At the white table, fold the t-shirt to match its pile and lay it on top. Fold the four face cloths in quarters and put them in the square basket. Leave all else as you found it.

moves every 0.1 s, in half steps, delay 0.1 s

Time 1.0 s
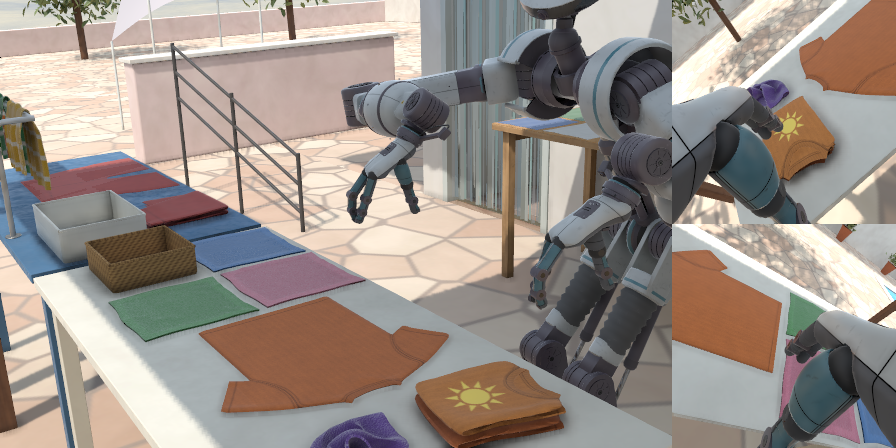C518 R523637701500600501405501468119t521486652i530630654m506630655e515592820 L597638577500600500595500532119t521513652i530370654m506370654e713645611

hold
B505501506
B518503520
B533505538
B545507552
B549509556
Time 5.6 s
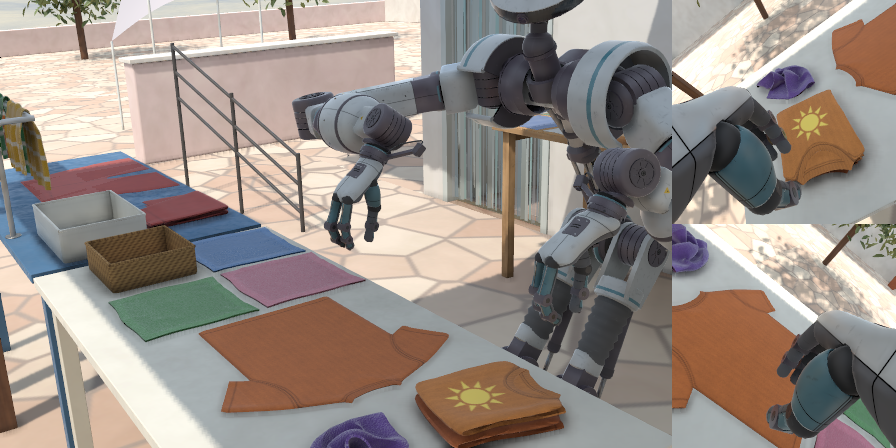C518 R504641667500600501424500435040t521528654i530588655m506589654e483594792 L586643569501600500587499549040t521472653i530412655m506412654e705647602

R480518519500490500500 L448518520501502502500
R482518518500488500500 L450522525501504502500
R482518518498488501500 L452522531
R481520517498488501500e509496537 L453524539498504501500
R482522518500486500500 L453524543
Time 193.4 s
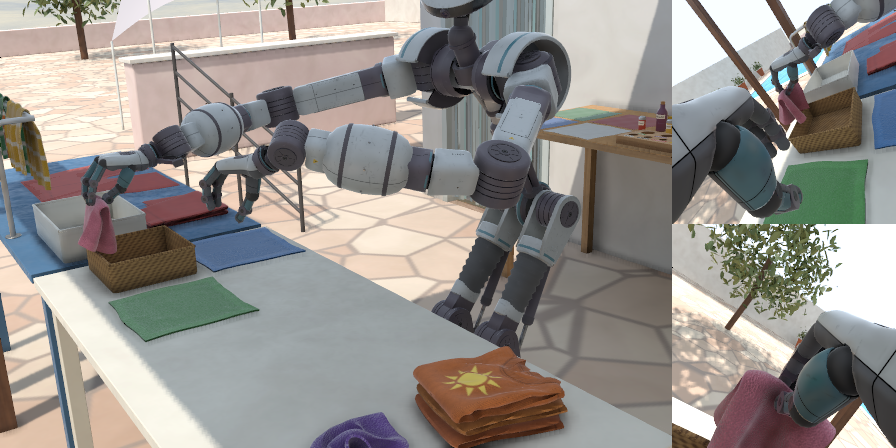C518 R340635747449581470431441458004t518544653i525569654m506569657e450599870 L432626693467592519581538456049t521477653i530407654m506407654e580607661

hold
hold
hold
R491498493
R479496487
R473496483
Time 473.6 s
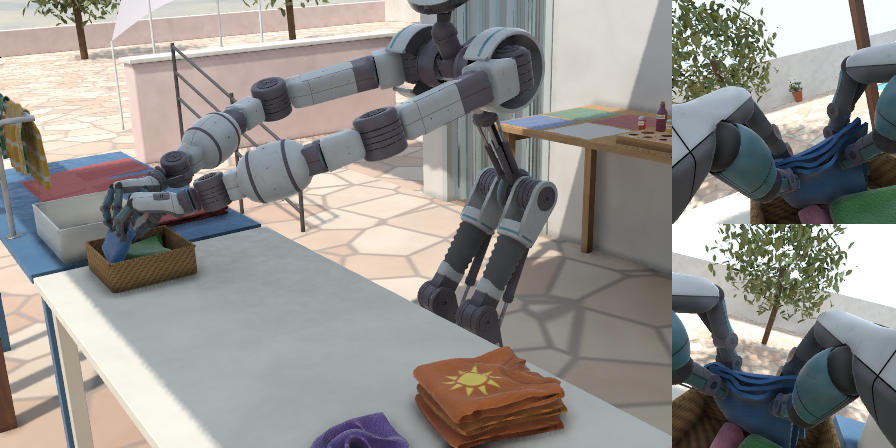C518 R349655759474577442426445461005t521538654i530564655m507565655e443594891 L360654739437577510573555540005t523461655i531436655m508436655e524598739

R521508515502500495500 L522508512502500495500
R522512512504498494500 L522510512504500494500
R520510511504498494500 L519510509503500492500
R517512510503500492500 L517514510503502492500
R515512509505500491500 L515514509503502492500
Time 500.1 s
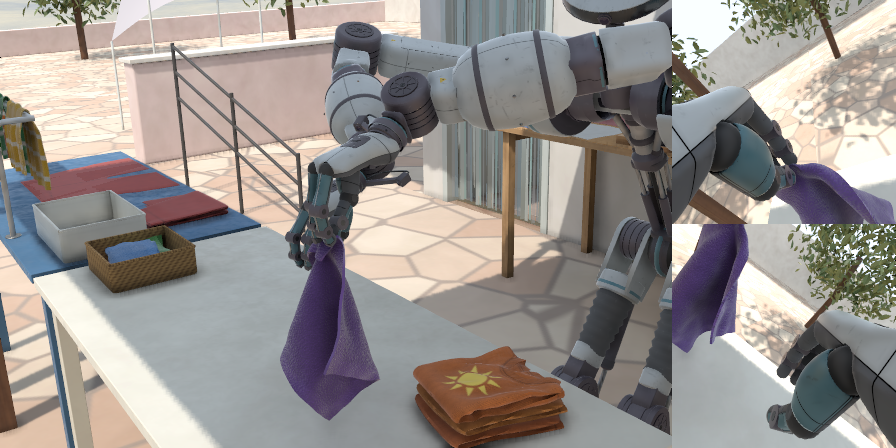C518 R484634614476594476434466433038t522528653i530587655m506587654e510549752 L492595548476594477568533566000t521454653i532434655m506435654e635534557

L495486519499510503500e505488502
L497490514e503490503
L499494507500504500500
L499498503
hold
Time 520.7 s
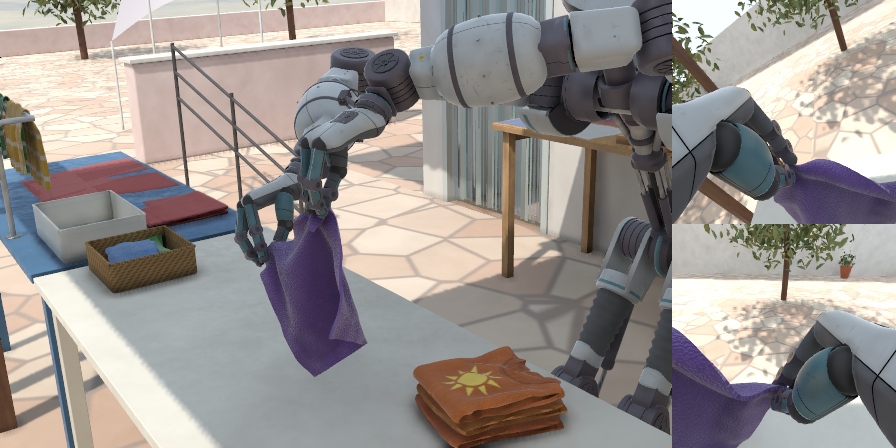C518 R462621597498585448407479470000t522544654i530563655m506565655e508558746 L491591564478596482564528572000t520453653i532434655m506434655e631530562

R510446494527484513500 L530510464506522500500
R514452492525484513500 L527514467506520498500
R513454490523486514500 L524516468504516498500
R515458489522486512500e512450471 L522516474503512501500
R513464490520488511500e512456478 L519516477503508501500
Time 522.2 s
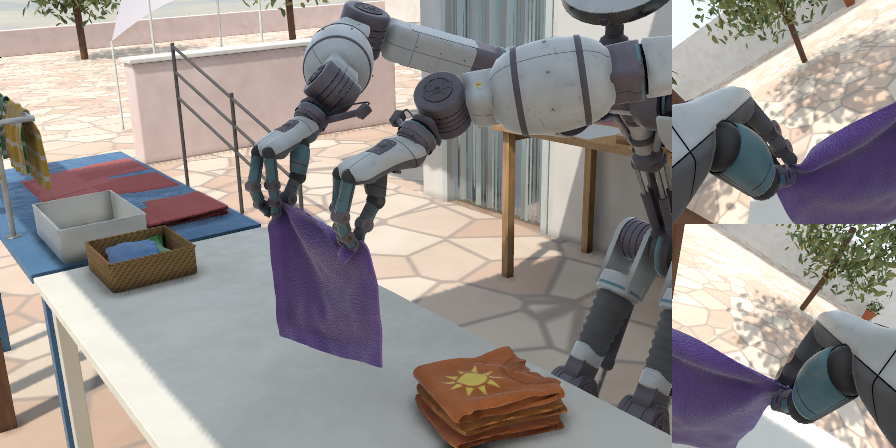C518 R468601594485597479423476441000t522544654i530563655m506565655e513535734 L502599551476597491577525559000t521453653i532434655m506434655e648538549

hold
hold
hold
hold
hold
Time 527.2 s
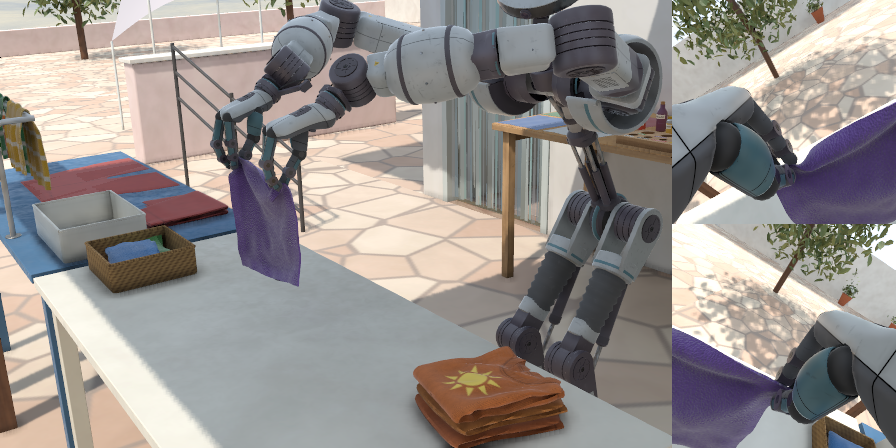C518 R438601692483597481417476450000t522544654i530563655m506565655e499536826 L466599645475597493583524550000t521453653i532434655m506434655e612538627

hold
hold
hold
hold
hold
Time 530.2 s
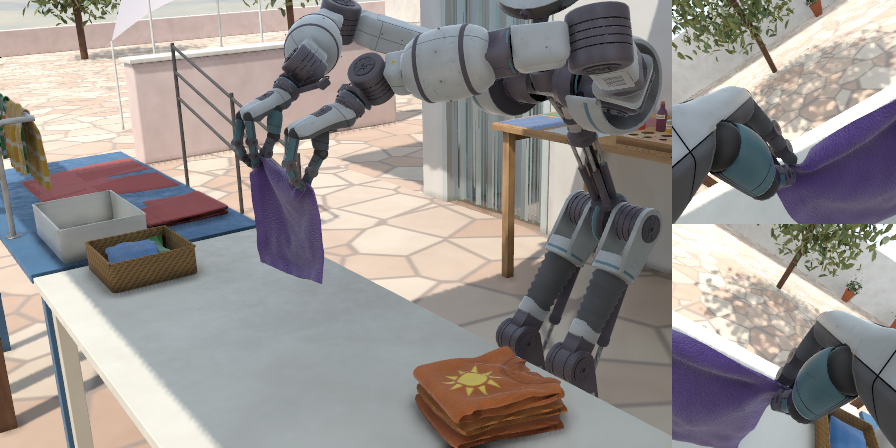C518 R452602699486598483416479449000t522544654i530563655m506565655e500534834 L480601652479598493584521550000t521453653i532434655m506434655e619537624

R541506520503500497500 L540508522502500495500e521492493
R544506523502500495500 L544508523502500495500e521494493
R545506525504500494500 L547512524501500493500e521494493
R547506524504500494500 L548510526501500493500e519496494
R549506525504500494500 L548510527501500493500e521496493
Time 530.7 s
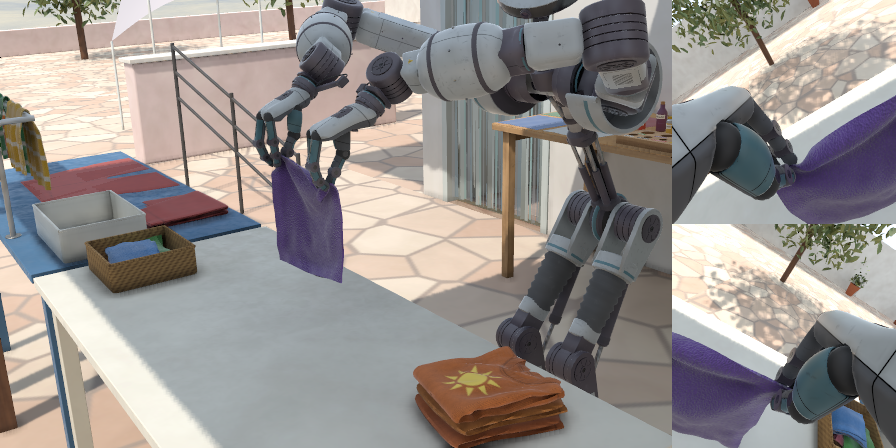C518 R464603705489598485416483449000t522544654i530563655m506565655e502533840 L492604658484599495584517551000t521453653i532434655m506434655e626535622

R550510527504500494500e507492523 L551512529504500494500e522494495
R552506526504498494500e509488522 L553510528504500494500
R555508529504498494500 L553512528503500492500
R556510531505500491500 L555514529505500491500
R556510531505500491500 L556514531505500491500
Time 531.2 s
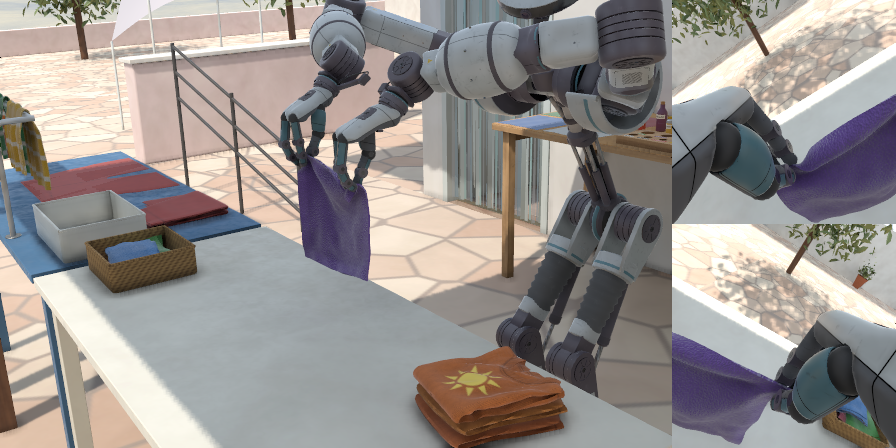C518 R479606713495599488415489448000t522544654i530563655m506565655e504532847 L507607666489599498585510551000t521453653i532434655m506434655e632535620

R558510530505500491500e508492518 L559514532505500491500e524494496
R561510531507500491500e510488518 L561514533504500490500
R564510534507500491500e508492520 L564514534506500489500
R564512534507500491500e507496517 L564518534506500489500
R561514533506500489500e507496517 L560518534506500489500
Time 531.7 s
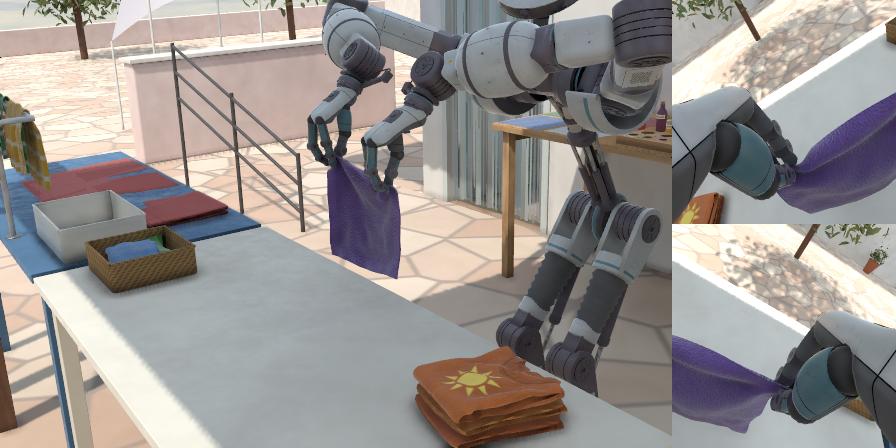C518 R498609723503600494414499448000t522544654i530562655m506565655e506530853 L526612676498600503586500552000t521452653i532434655m506434655e639534618

R559518532506500489500 L559520532507500491500
R554520531507500491500 L556524531505500491500
R551524529505500491500 L552530530505500491500
R548534527504500494500e500508511 L547538530505500491500e505510496
R545548529504500494500e498510505 L546550528503500492500e500514496
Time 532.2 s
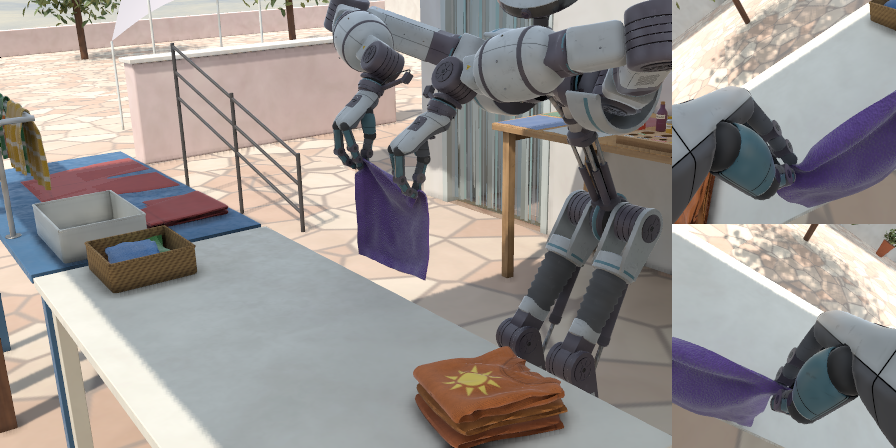C518 R511615730509600497415507448000t522544654i530562655m506565655e506532857 L539619684504600507585493552000t521452653i532434655m506434655e643537617

R535560522504500494500e493520499 L537560521502500495500e492522492
R523568514504500494500e486528493 L523566514503500497500e487528495
R509576507e483532485 L509574507e481538495
R499576498503498497500e483534481 L501578502e474540494
R494574496502500495500e482534477 L497574497e478538498
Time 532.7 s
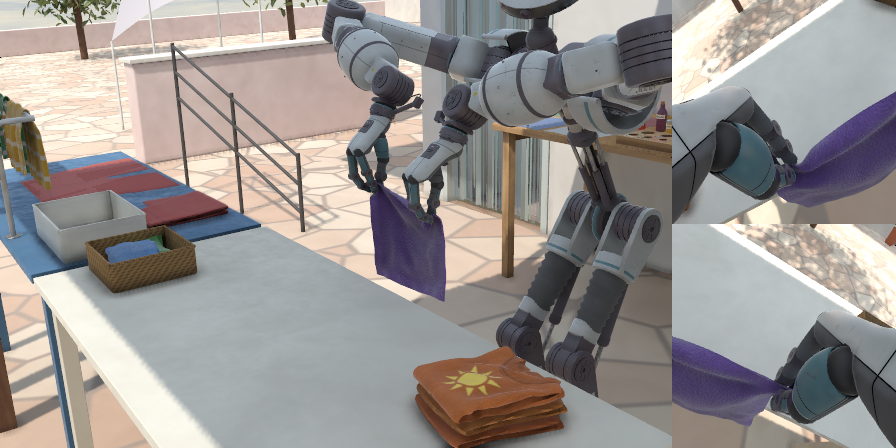C518 R517634734514599500415512448000t522544654i530562655m506565655e503539854 L545638687507599508585490552000t521452653i532434655m506434655e638545615

R491568495502500495500e484532478 L493566494e478536498
R483558490502500495500e486530476 L485554491e482530499
R473554483504500494500e486524476 L479550485e478528498
R459546474504500494500e487516469 L467544479498500501500e478524500
R449544467504500494500e486518462 L459540474499500503500e478522500
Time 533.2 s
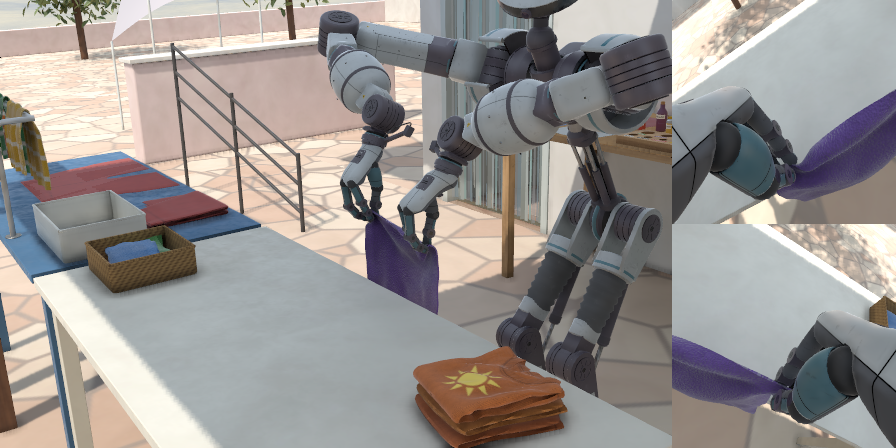C518 R511650730519598504416518449000t522544654i530562655m506565655e499547846 L540653684507599508585490552000t521452653i532434655m506434655e632553615

R443540463504500494500e486516460 L454534472499500503500e477520501
R442538466503500492500e488518462 L451534471497500503500e476520504
R445536467503500492500e489518463 L454534472e479520502
R448534470502500495500e490518461 L456530473500500504500e484518502
R451534471502500495500e491518463 L460530476e484518502
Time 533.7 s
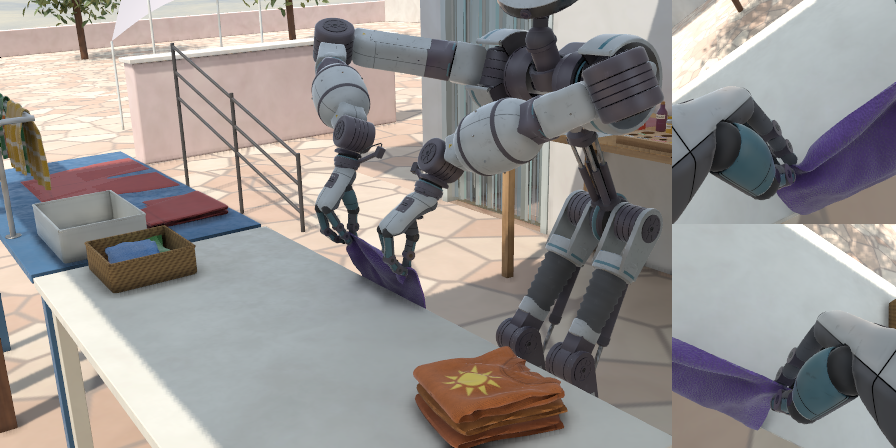C518 R495661720527596508418527450000t522544654i530562655m506565655e496551835 L526663676505600507585492552000t521452653i532434655m506434655e626558616

R454534472502500495500e489520463 L461530475499500503500e479518507
R457532475504500494500e493518462 L464528476e479516507
R459530474504500494500 L463526479e481516506
R460530476502502495500 L465524478499500503500e483516505
R460526476503502497500 L465522478e484516504
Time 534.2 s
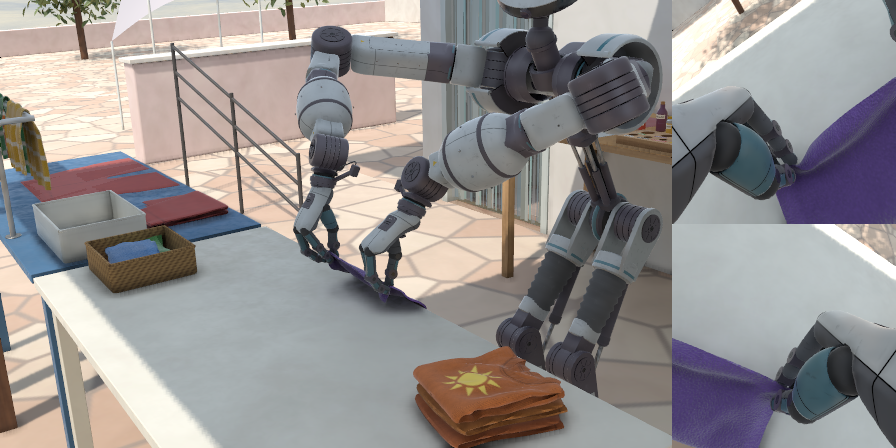C518 R485669714532594511420533451000t522544654i530562655m506565655e494557825 L517670670504600506585493552000t521452653i532434655m506434655e620562618

R463524479503500497500 L467522479e484514504
R464520476502500495500 L468518481e482512508
R466520480502500495500 L471518482499500503500e483512507
R466516480503500497500 L469514483e483510507
R472520484505500496500 L473518483e483512507
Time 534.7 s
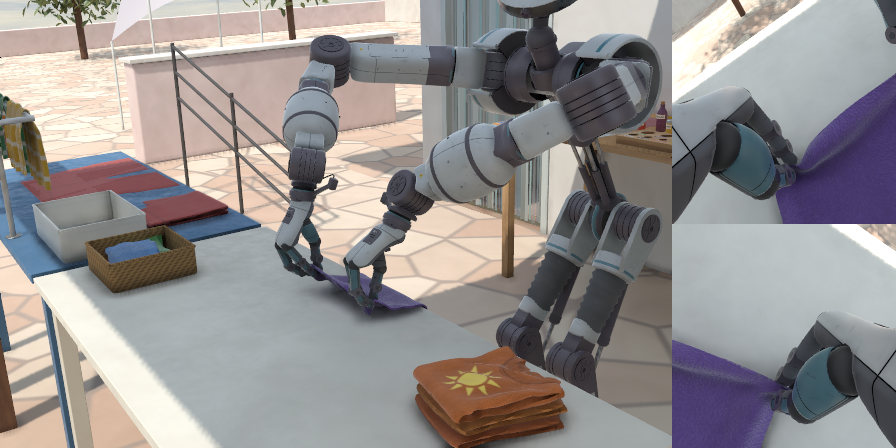C518 R475675708537592514421539452000t522544654i530562655m506565655e493562816 L508675665503600506585494552000t521452653i532434655m506434655e615566620

R471512482503500497500 L473512483499500503500
R473510483501500497500 L477508486
R478514488500500496500 L482510488
R479508487501500497500 L483508490498502501500
R483508490501500497500 L485508491
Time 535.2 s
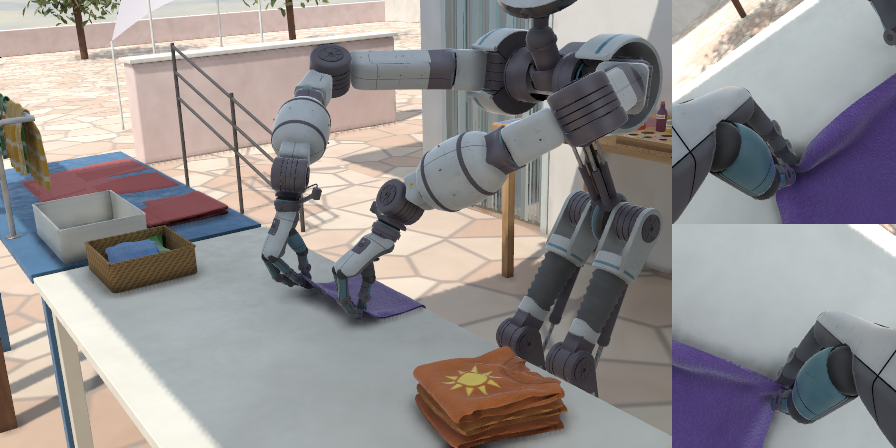C518 R469678704541590516423543453000t522544654i530562655m506565655e493568809 L502678661502600505586495552000t521452653i532434655m506434655e612568621

L491504495499500503500
R497502499
hold
hold
hold
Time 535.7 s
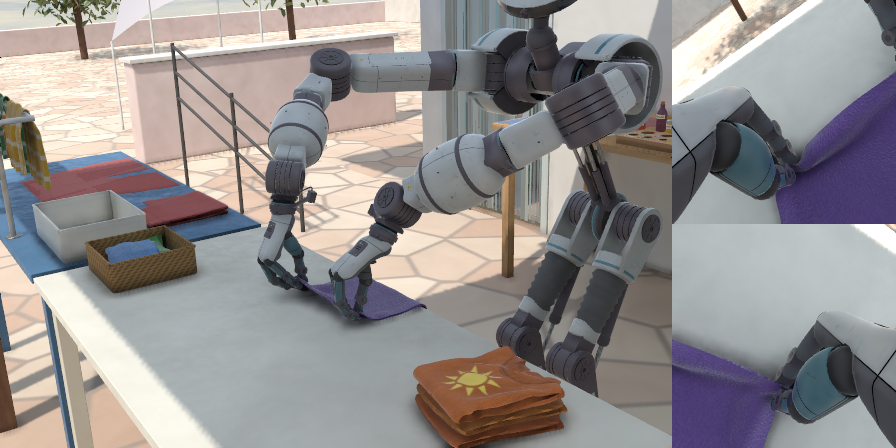C518 R468679703541590516423544453000t522544654i530562655m506565655e493569808 L501678660501600505586497552000t521452653i532434655m506434655e612569621

hold
hold
hold
hold
hold
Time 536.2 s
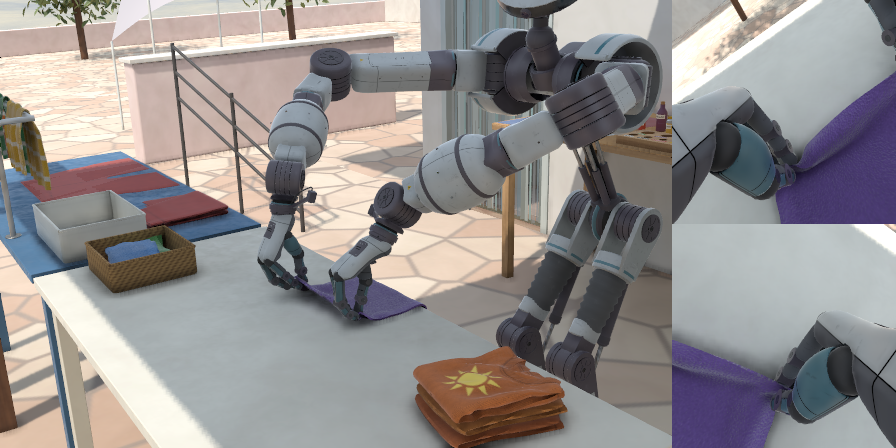C518 R468679703541590516423544453000t522544654i530562655m506565655e493569808 L501678660501600505586497552000t521452653i532434655m506434655e612569621

hold
hold
hold
hold
hold
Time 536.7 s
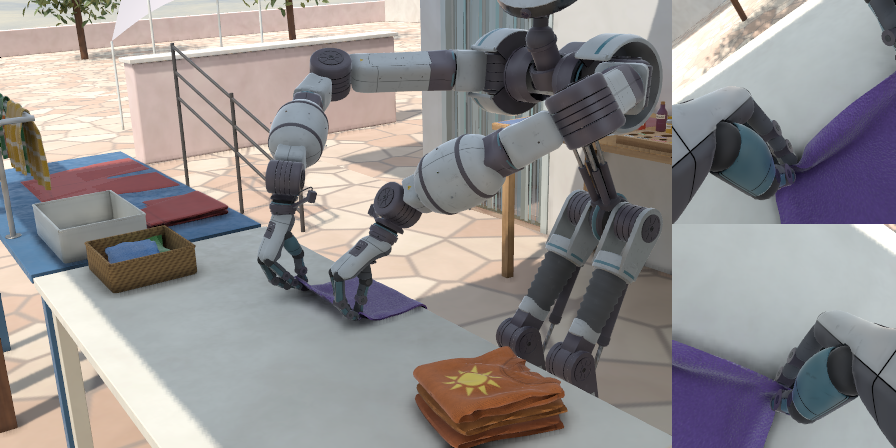C518 R468679703541590516423544453000t522544654i530562655m506565655e493569808 L501678660501600505586497552000t521452653i532434655m506434655e612569621

hold
R497500499502500499500 L499500498
R491502495503500497500 L491502495
R483506490504500494500 L485504491e489498505
R479510487506500493500e502516469 L483506490e486498508
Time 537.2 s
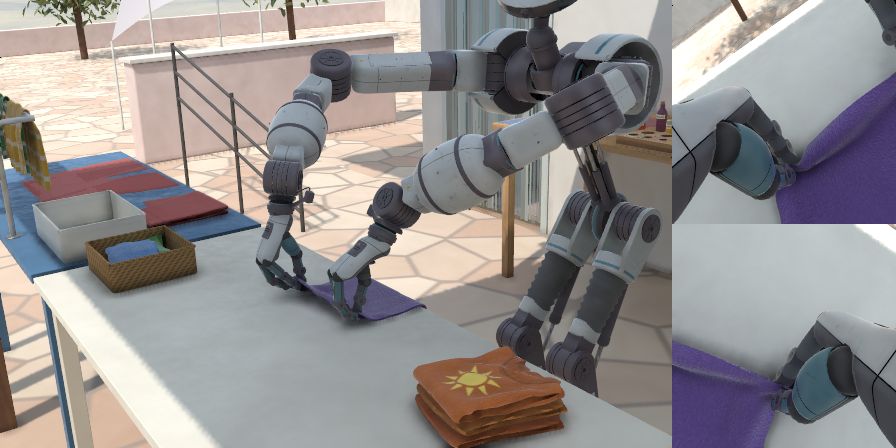C518 R465680702544588518425547454000t522544654i530562655m506565655e493571806 L499679659501600505586496552000t521452653i532434655m506434655e611569622

R480510489506500493500e504514468 L482506488
hold
R499504498501500497500
hold
hold
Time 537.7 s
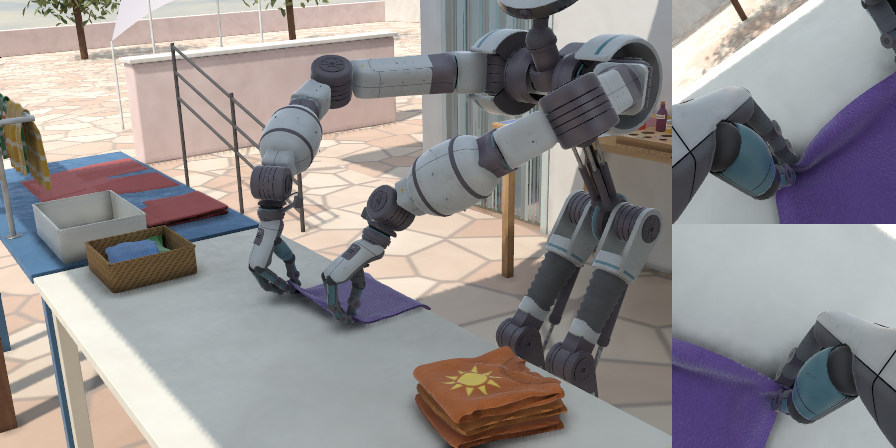C518 R463680701547586520426550455000t522544654i530562655m506565655e493573801 L497679658501600505586497552000t521452653i532434655m506434655e610569622

hold
Rt504537484i499478490m500489494 L497502499t504469487i497522490m501512494
R500500500t502518493i500495497m500502498 Lt502488494i498505496m500499497
R500498500t500494498i500516500m500518500 L497500499t501512500i498481501m499482500
R500496500t500483500i500520500m501517500 L497500497t500522501i498480500m499477500
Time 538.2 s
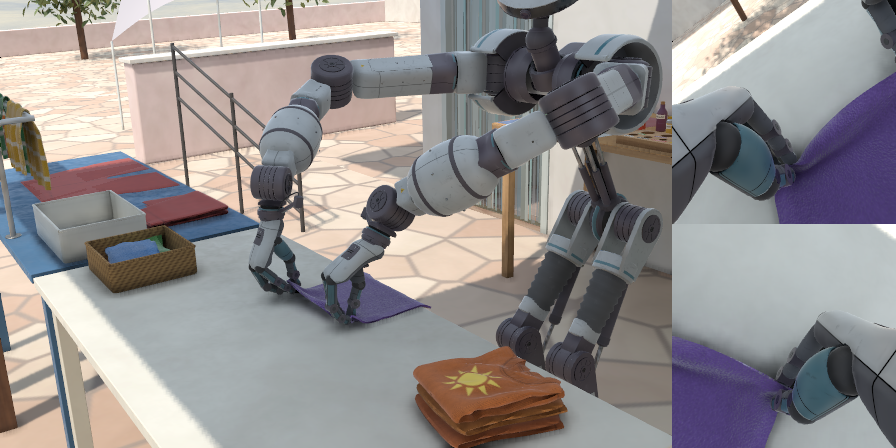C518 R463680701546586520426550455003t522545653i530566654m506571654e493573802 L496679658501600505586496552004t521452651i530429655m506428654e609569622

R497496499t500480500i500525499m500519500 L494498496t500525502i499478499m500482500
R497496497t500488501i500515500m500510500 L494498496t500514501i500489499
R494496496i500506500m500505500 L494496496t500504500i500496500
R494496496 L495496498
R492498497t500501500 L495498498t500499500
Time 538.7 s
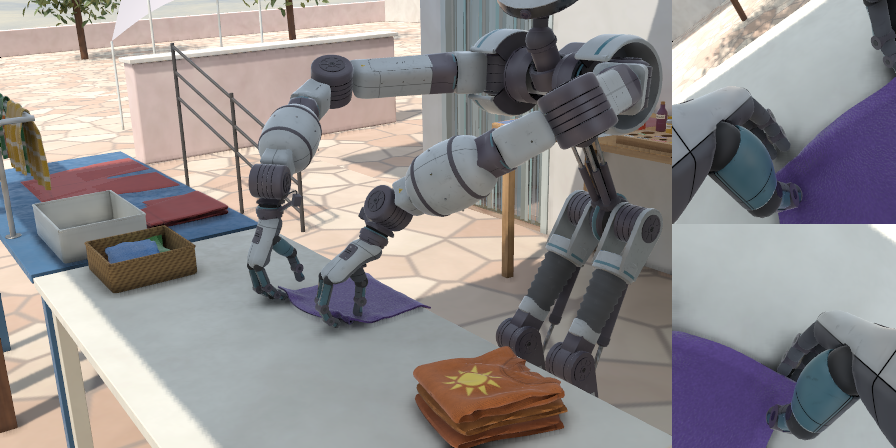C518 R462679700547586520426550455041t522527654i530588654m506589654e494573801 L495679657501600505586496552045t521475653i529409655m506410654e609569623

R492498497 L495498498
R494500496
R496500495 L497498499
hold
hold
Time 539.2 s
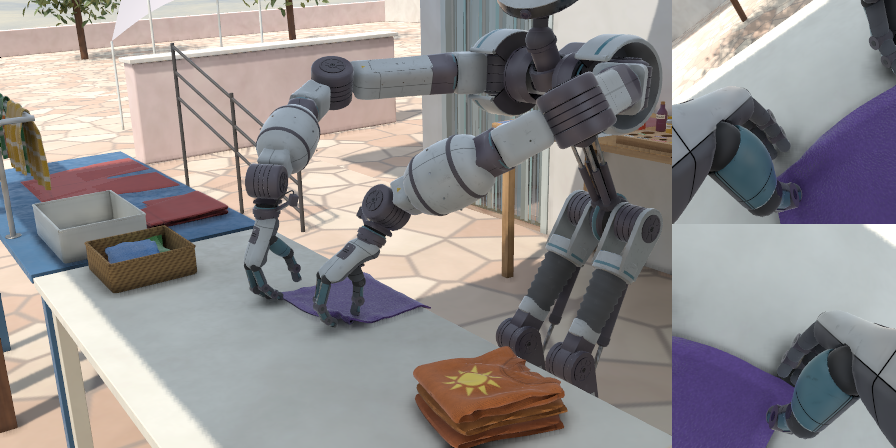C518 R461679699547586520426550455040t522528653i530588654m506589654e494573800 L494678656501600505586496552044t521474653i529410655m506410654e608569623

hold
R501492502498500505500t500496500i500504500m500504500 L502492499498500501500t500503500i500497500m500496500
R501486502497500508500t500493500i500507500m500507500 L502484499t500506500i500494500m500494500
R503478501496500510500t500493500i500507500m500507500 L503476503497500503500
R503474503493500514500e498466522 L504474505495500504500e507484497
R503472503492498516500e498460527 L506474504494500507500e508484499
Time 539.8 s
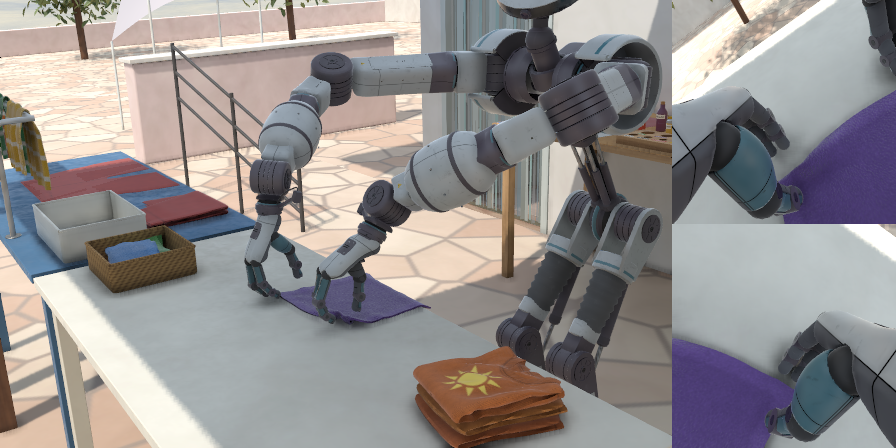C518 R461676699541590518423544454054t522521653i530595654m506596654e493568804 L495675657499600503586499552055t521480653i530404655m506404654e610566622

R506474504491498519500 L509474507494500507500
R514480507490500522500 L517480510494500507500
R525480513488500522500 L523482514492500508500
R544482523488500524500 L536486520493500509500
R557484533487500525500e499494570 L548486526491500510500e529502486
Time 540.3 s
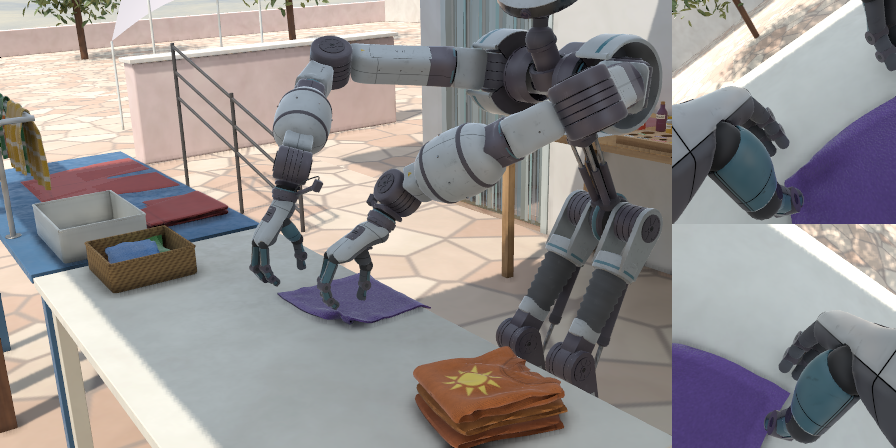C518 R464670701522597508417523450056t522520653i530596654m506596654e493558814 L499669659492600496585508552056t521480653i530404655m506404654e615565620

R571486540486498528500e498514579 L556488531492500512500e528502488
R578492546486498530500e500518574 L561492537492500512500e530512488
R579496545484500530500e502520562 L565496536490500513500e530520488
R582506546484500530500e502534551 L567504535490500513500e524526490
R583512548484500530500e501546543 L569510536491500515500e524528490
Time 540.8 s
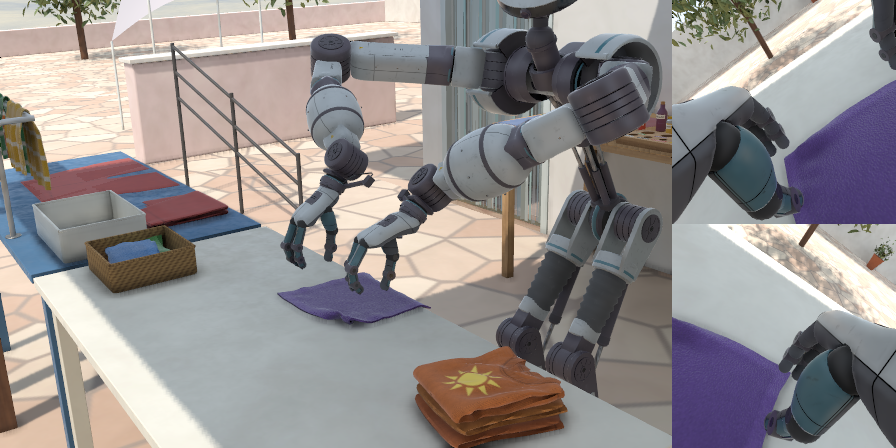C518 R483667712493600494415491448056t522520653i530596654m506597654e494564833 L514666667480597488583524550056t521480653i530404655m506404654e624569616

R584518550484502530500e500558532 L571514540489500515500e518536492
R584522550484502530500e500566520 L570516542490500517500e519552494
R578522547483500533500e502574510 L567518541488500518500e526578494
R570522542483500533500e507594517 L562518535487500521500e523584497
R558520534483500531500e513612527 L554516531484500524500e519584503
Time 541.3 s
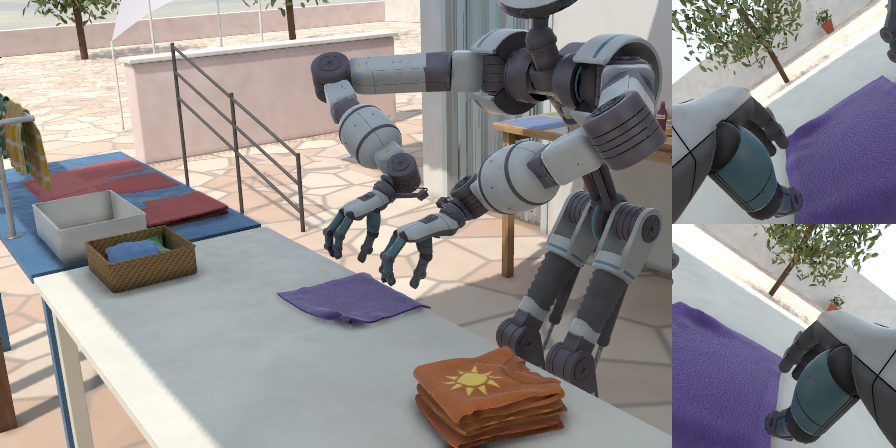C518 R506670725462589476424455453056t522520653i530596654m506597654e494582840 L534669678462590477576545547056t521480653i530404655m506404654e631585614

R545518531482502529500e520612526 L545516531483500527500e518590508
R539518527484502528500e522604521 L540516529482500529500e520596511
R537520526484502530500e525596518 L540516524482500529500e523594514
R537522526484500530500e529594518 L542520524482500529500e527594519
R542530528484500528500e538598523 L545528529482500529500e536600524
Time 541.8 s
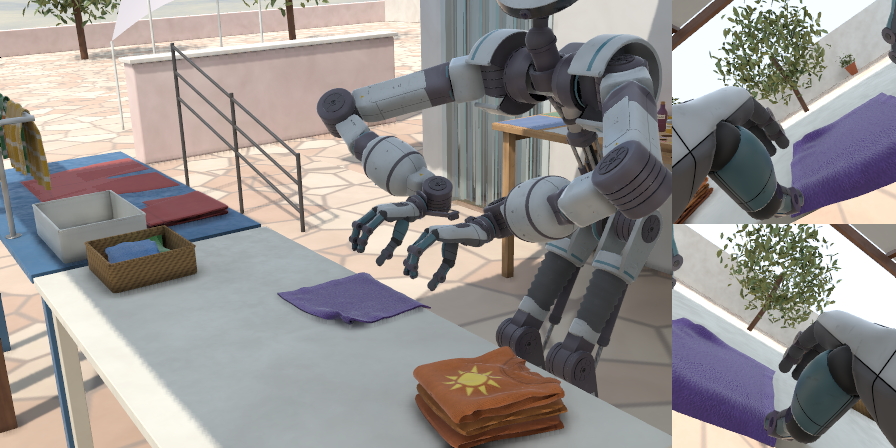C518 R517672731440571463439430463056t522520653i530596654m506597654e501609846 L544671685440572464561570537056t521480653i530404655m506404654e637609617

R545540531485502526500e546604528 L548536532483500527500e544604527
R534544525490502522500e546590526 L536540524487500521500e544588527
R516544513494502516500e540570522 L520544511491500515500e540568522
R496542500e532550519 L497542499495500509500e533548517
R481540491500500504500e525536518 L483538490497502503500e527536513
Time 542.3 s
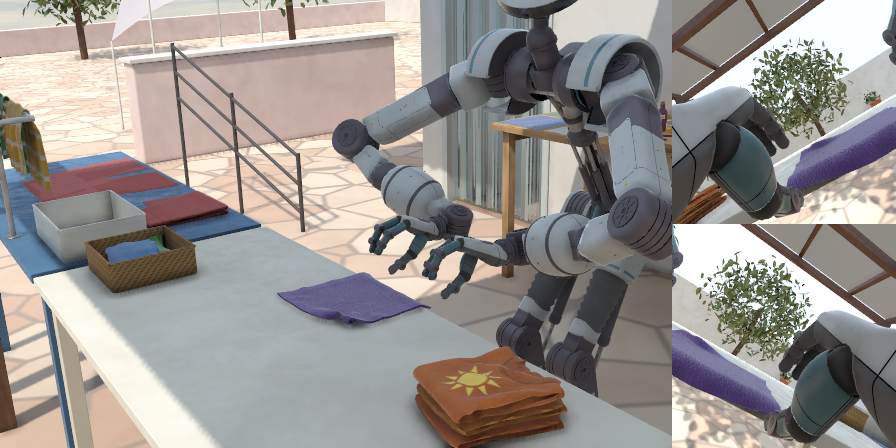C518 R523681736430557457451418471056t522520653i530596654m506597654e511630852 L551680689430557457548582530056t521480653i530404655m506404654e647630623

R476532488 L477530486e514518507
R478524490 L481524486
R486512493 L488512492500500500500
hold
hold
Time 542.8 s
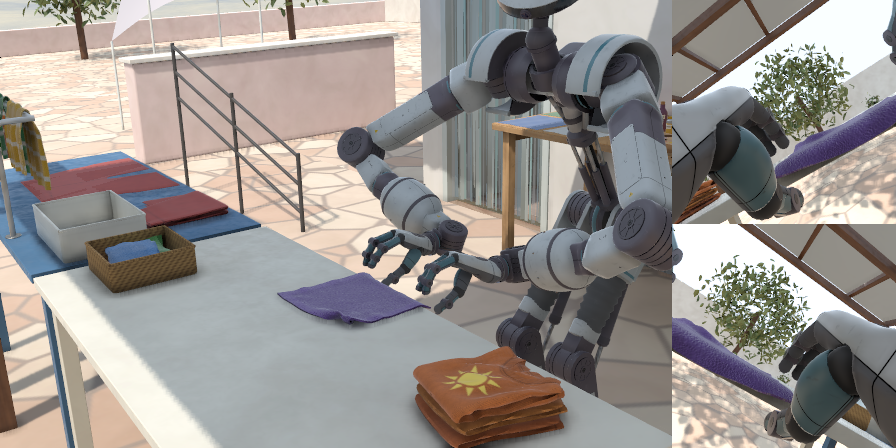C518 R519687733429556457452417471056t522520653i530596654m506597654e513632853 L547685686429556457548583529056t521480653i530404655m506404654e648632624

hold
R494500496 L494500496
R487502490 L485502491
R481502486 L480502489
R477502486 L477500486
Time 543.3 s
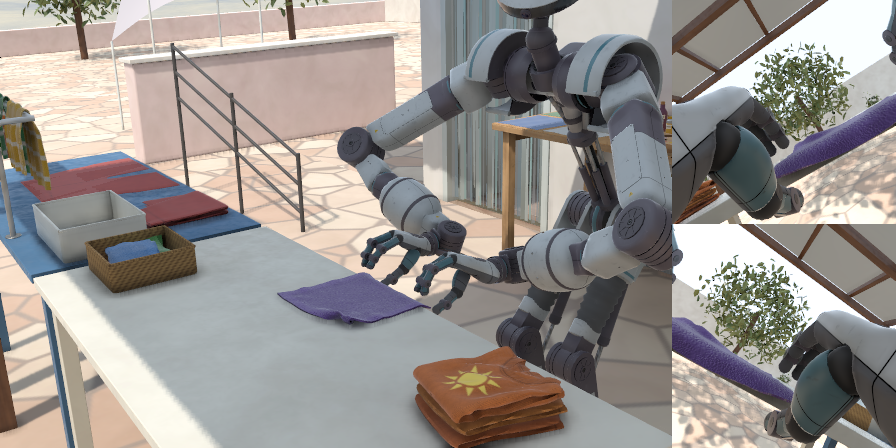C518 R516687732429556457452417471056t522520653i530596654m506597654e512632852 L544685685429556457548583529056t521480653i530404655m506404654e648632624

R472500484 L473498483e488490496
R471498482 L471498482e485488495
R474494485 L474496485e490490498
R483490490 L480490489e495492498
R491478495 L491478495e498488494
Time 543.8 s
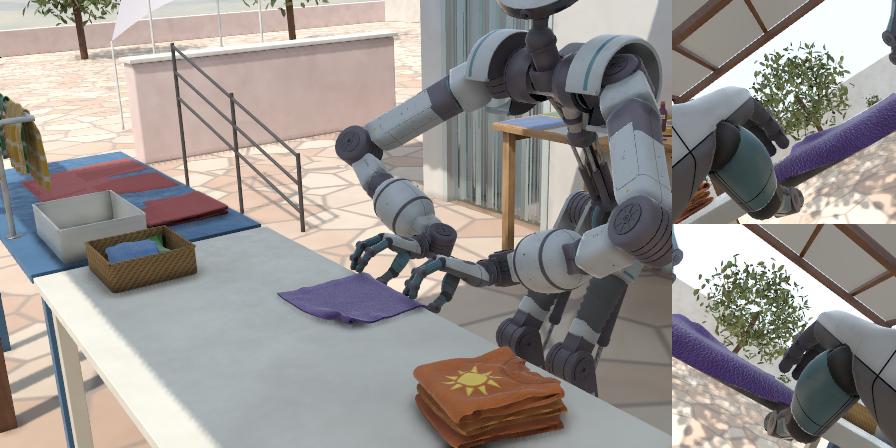C518 R510686728429556457452417471056t522520653i530596654m506597654e511630851 L538684681429556457548583529056t521480653i530404655m506404654e645629623

R499468498 L499470498e501486493
R500464500498500501500 L500466500e503486492
R500470500 L497470499e502488495
R497478499499500503500 L497476497499500503500e500490496
R495482498 L497480497497500503500
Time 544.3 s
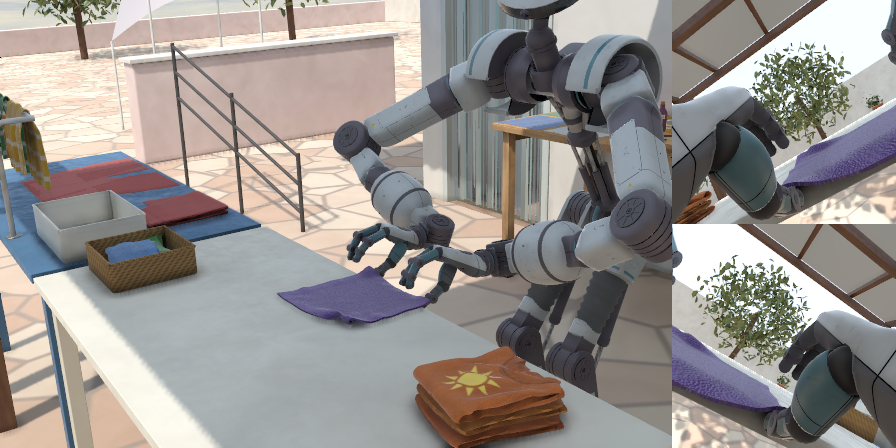C518 R509678727429555457453417471056t522520653i530596654m506597654e509627852 L537676680429556457547583529056t521480653i530404655m506404654e646626621

L497492499
R499496498
L500500500
hold
hold
hold
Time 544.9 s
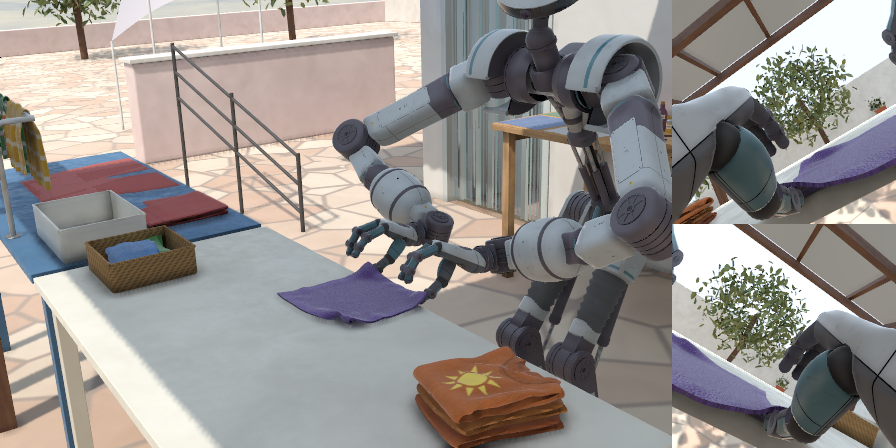C518 R509677727428555457453416471056t522520653i530596654m506596654e509626852 L537675680429555456547584528056t521480653i530404655m506404654e646625621

Rt500506500i500497500m500497500 Lt500495500i500504500m500503500
Rt500508500i500495500m500495500 L500502500502500499500t500493500i500506500m500505500
R501502502501500497500m500495500 L501504502m500505500
R503506501t500505500i500496500m500495500 L503504501501500497500t500496500i500506500m500505500
R503506501501500497500t500504500i500496500m500495500 L503506503501500497500t500496500i500506500m500505500
R503506503t500504500i500496500m500495500 L503506503i500506500m500505500
